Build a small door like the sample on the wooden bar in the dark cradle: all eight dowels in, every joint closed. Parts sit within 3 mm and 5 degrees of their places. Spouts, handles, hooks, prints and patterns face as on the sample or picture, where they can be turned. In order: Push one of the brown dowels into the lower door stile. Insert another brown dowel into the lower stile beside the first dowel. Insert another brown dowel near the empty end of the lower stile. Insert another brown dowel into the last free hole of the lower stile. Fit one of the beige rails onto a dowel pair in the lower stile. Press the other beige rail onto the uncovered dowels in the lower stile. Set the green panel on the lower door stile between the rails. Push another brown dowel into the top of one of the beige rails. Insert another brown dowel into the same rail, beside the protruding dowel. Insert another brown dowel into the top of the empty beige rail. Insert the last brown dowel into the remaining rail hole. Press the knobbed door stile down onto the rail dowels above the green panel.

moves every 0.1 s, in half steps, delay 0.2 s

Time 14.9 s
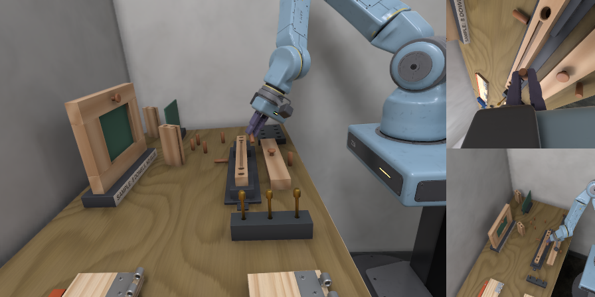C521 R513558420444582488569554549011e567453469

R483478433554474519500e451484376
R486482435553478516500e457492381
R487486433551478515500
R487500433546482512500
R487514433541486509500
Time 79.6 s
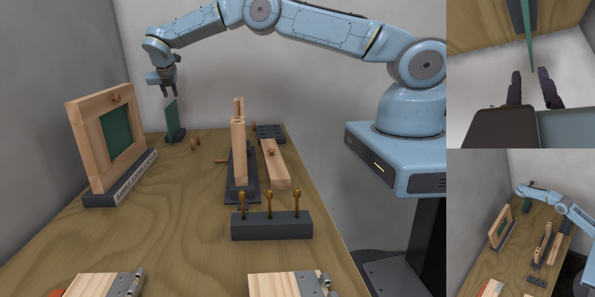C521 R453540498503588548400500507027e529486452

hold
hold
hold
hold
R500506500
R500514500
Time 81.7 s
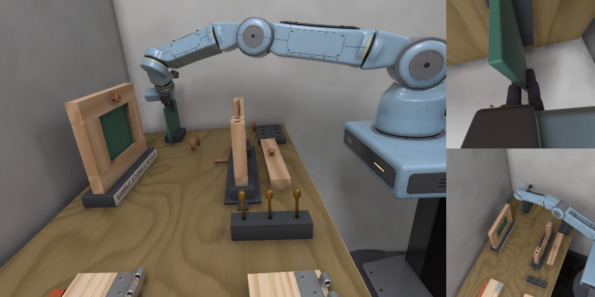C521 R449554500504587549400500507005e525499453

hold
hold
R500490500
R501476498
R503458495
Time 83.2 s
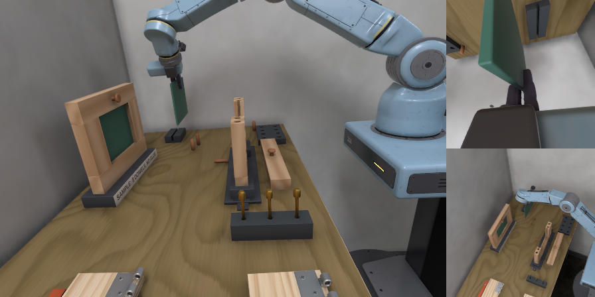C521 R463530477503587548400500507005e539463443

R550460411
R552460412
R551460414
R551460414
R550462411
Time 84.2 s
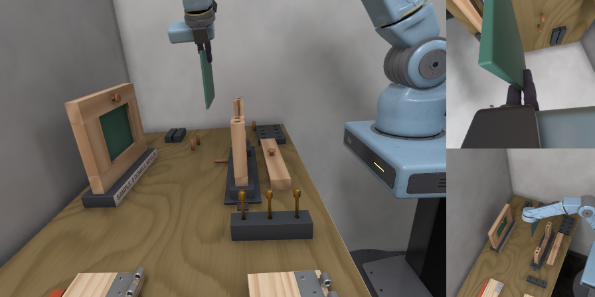C521 R492508429503588548400500507005e565436421

R516496472
R507502488
hold
hold
R499500502502500501500
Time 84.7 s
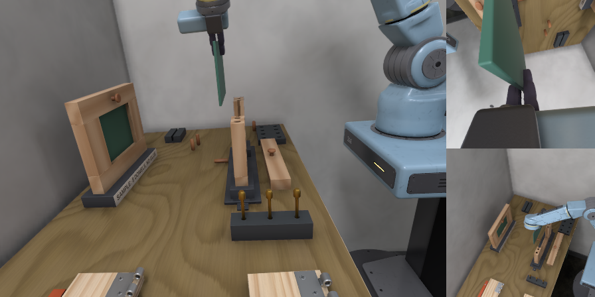C521 R498505418504588548400500507005e570433417

hold
hold
R510500499
R520502497
R531506497
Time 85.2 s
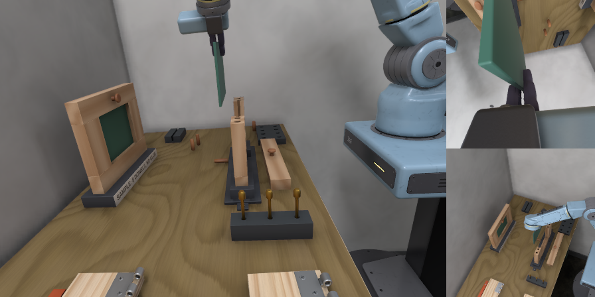C521 R499505418503587548400500507005e570433417

R536510497
R531518497
R520522497
R510524499
R505520499
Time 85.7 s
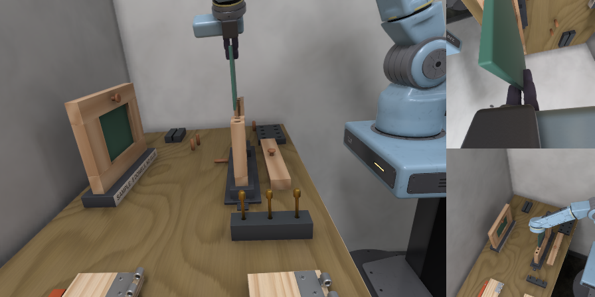C521 R506509418503587548400500507005e575430417

R501516498
R498514499
hold
R500502500
hold
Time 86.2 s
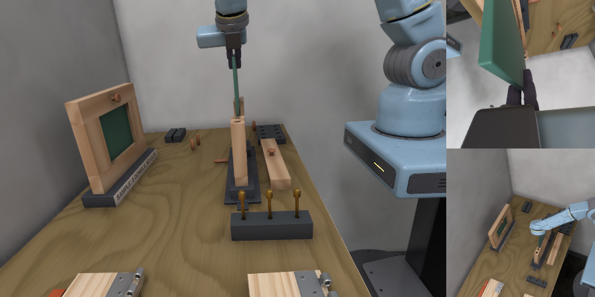C521 R507514417503587548400500507005e573431417

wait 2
R500508500
R500522500
R500538500e480510507
R500550500
R499556502
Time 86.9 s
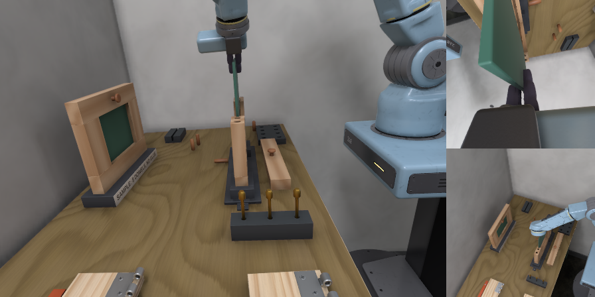C521 R507517417503587548400500507005e572432417

R500556500
R500556500
R500556500
R500554500
R500550500
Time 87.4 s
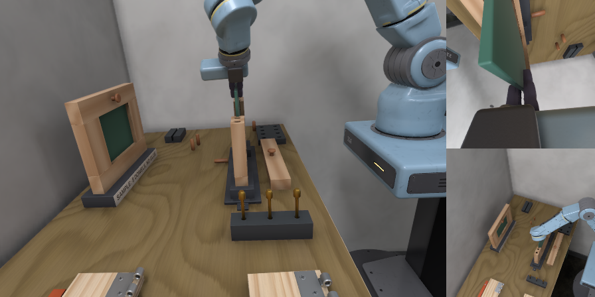C521 R507531418504587548400500507005e565436418

R502538501
R500524500
R500516500
R500514500
hold
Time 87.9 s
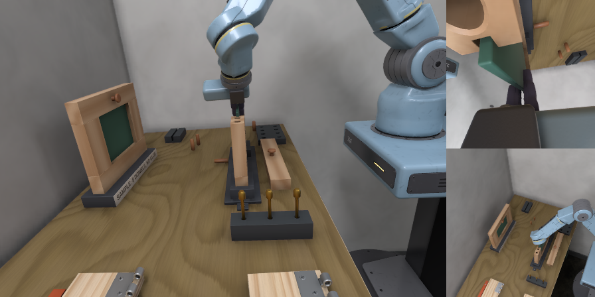C521 R507542418503587548400500507005e558441417

hold
hold
R500502500500500500507
R500502500500500500518
hold
hold
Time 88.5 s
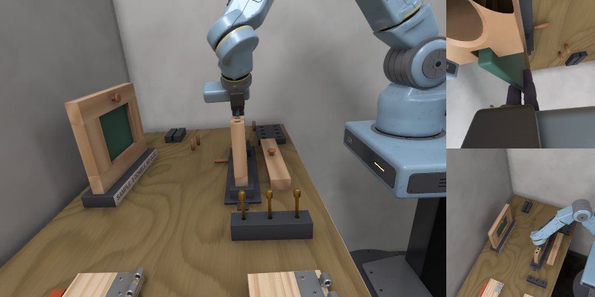C521 R507544418503587548400500507005e557441417

hold
hold
hold
R505490499
R510478499
R510454499
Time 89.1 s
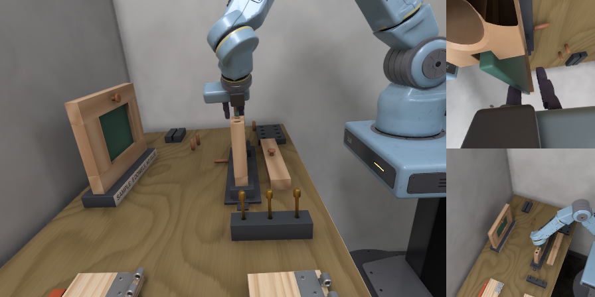C521 R507544418503587548400500507024e557441417

R507438499500502500504
R498436503498506499500
R486452508496512500500
R472482514493524501500
R464510519491536500500
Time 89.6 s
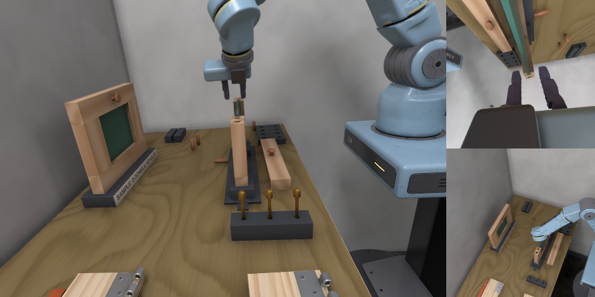C521 R508530418505588547401500510028e565436418

R461532519490548497500
R462542518490556497500
R468544516494556494500
R468546516495558493500
R468548516497560489500
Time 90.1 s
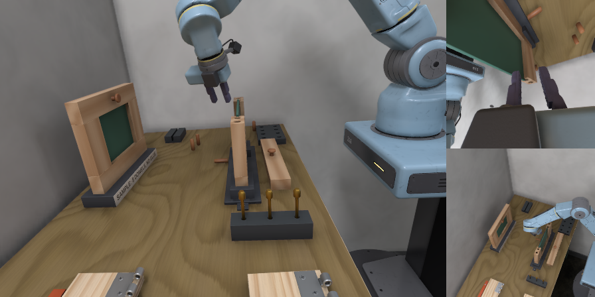C521 R499535422523591534413504549028e555443421

R472548514501558487500
R474550513503556486500
R474552513507558483500
R478550515509556480500
R480554511512554479500
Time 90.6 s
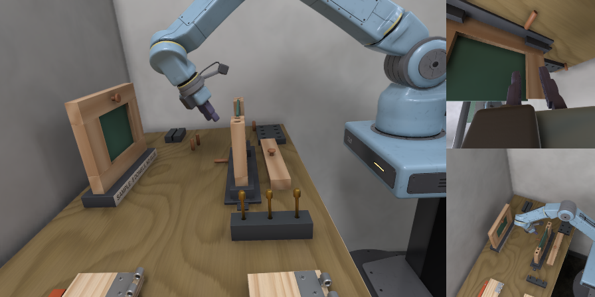C521 R491549426547587515452511587028e538460425

R484556512514550476500
R488560509515548474500
R496562507514538480500
R504558505511526485500
R506542501505514491500
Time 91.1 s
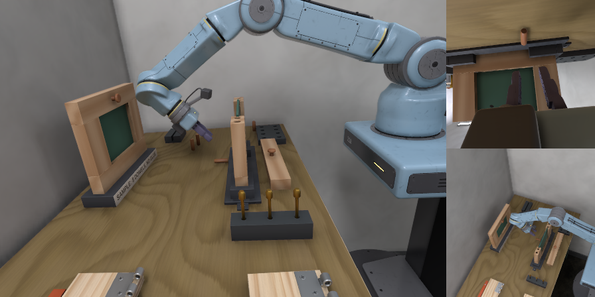C521 R487562429566575498496505600028e525485428

R504526500
R503510499
hold
hold
hold
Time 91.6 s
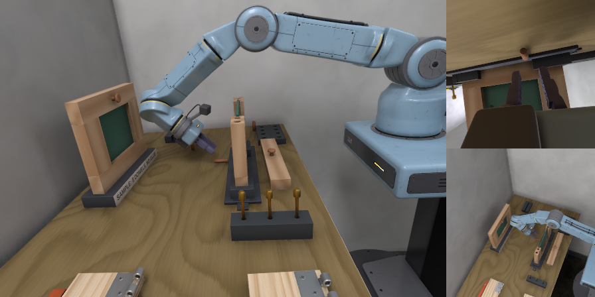C521 R488572430571570493510500600028e522495429

hold
R503508499500500500494
R507518499
R511532501500498500500
R512538502e496516511
R511530501e497512510
R507516504500500500500
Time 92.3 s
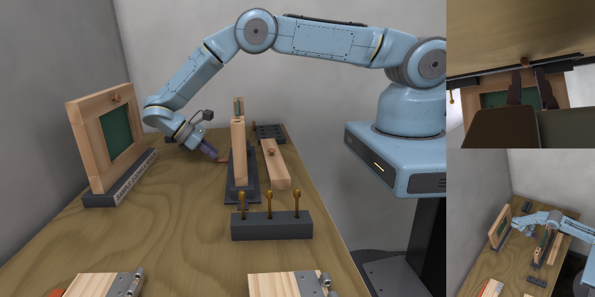C521 R489577430571570494509500600022e521496429

hold
hold
R500500500500500500478
hold
hold
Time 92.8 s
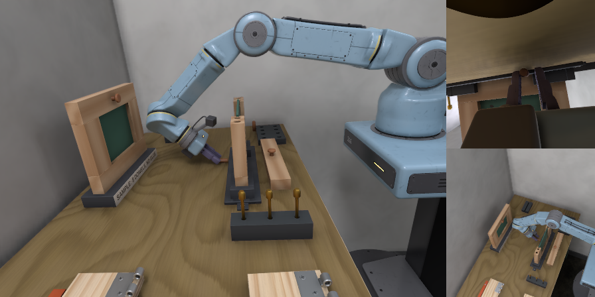C521 R491580430571570494508500600022e521498430

hold
hold
hold
hold
hold
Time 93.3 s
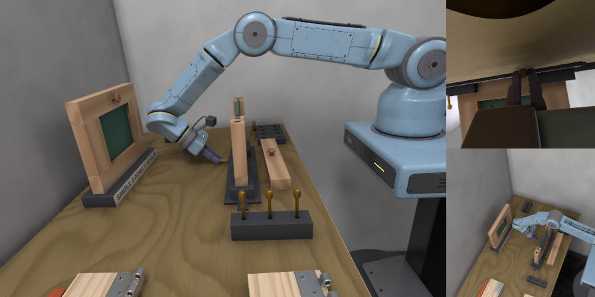C521 R491581430571570494508500600011e521498430

R500492500
R500478500
R500458500502500504500
R499438497507502508500
R499420495515506518500
R498412492524508530500
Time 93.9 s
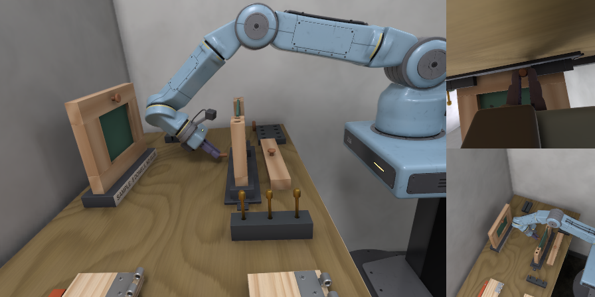C521 R491574430570572495509499600011e522493430

R500408484531510543500
R502412480536514550500
R502414471534516554500
R505420464531518555500
R510428455530518556500
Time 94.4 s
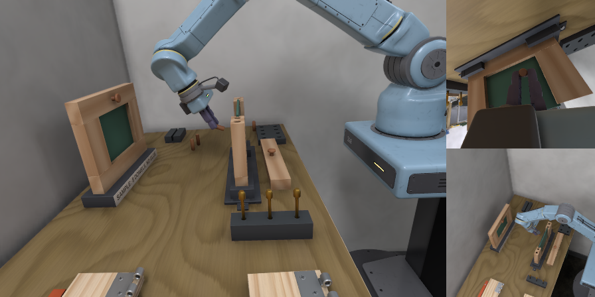C521 R491550426540591510523480595011e536463421

R513434445530518556500
R514446439527518554500
R515458437522516554500
R518466436519514552500
R519474437514514547500
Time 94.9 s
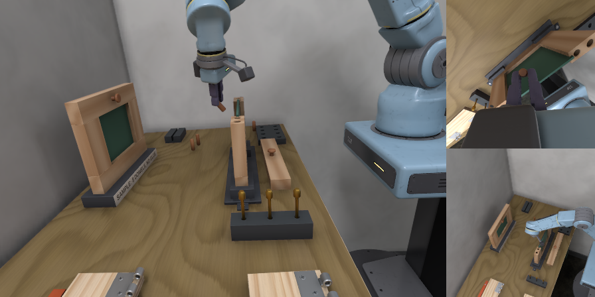C521 R494533412493595531550476583011e562439405

R517480438513514546500
R519482435511512545500
R522482430510510543500e553500438
R520492436507508532500
R518508444504504521500
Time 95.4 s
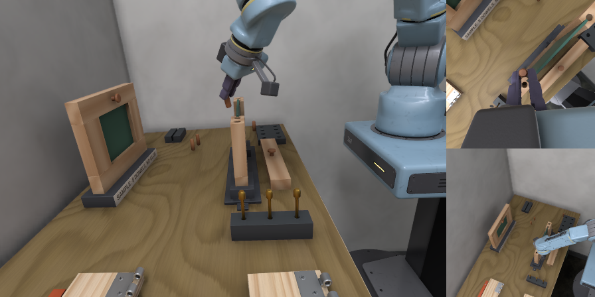C521 R499527397461581544566491575011e581434388

R513516461503502511500
R507516483
R502512497
hold
hold
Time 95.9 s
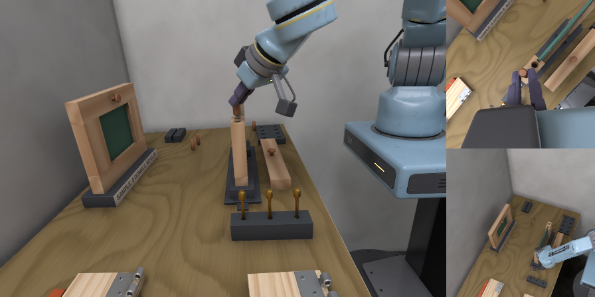C521 R503528384449571549569500572011e587436377

hold
hold
R500506500499502502500
R500514500
R500520500
R500520500
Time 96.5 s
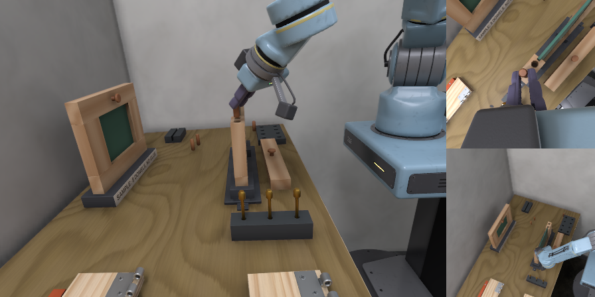C521 R503529384449571548570500572011e586437376

R500520500
R502518501
hold
hold
R499510502
